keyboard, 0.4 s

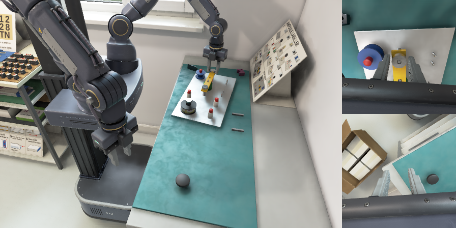R -140 524 425, 0 100 0, 62 0 79, 35. L 216 640 1081, 0 100 0, 88 0 -47, 34. Base. Camera 714, 0 66 75, 100 0 0

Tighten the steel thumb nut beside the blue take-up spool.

L> d1 q51
